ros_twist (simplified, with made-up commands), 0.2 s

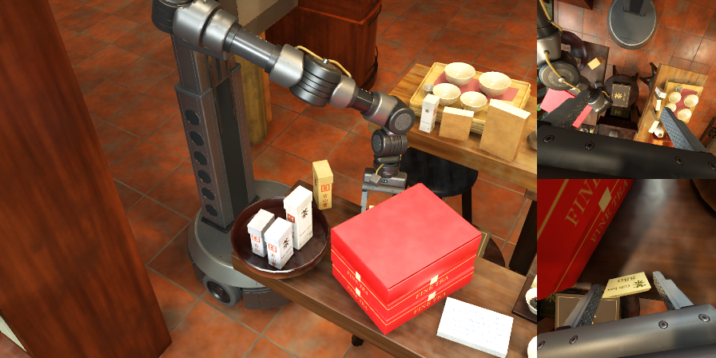R 591 -142 29, 11 -32 -94, -94 -33 1, 80. L 387 23 613, 0 0 -100, 0 100 0, 110. Camera 1010 -1127 1187, -45 56 -69, 82 57 -7

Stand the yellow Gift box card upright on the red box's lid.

right_twist: {linear: {x: 0.004, y: 0.001, z: -0.008}, angular: {x: 0.00, y: 0.00, z: 0.00}}
right_gripper: {position: 0.080}
left_twist: {linear: {x: 0.001, y: -0.001, z: -0.009}, angular: {x: 0.00, y: 0.00, z: 0.00}}
left_gripper: {position: 0.110}
